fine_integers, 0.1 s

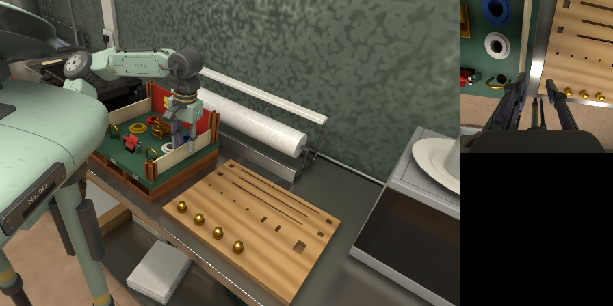R 448 -264 185, 0 0 -100, -32 -95 0, 36. Base. Camera -261 -468 704, 80 7 -59, 17 -98 11
44850,-26365,18457,30987,-5052,75,3603,0,0,0

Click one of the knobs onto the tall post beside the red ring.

40678,-27425,16857,31241,-2738,-45,3601,-2,-5,0
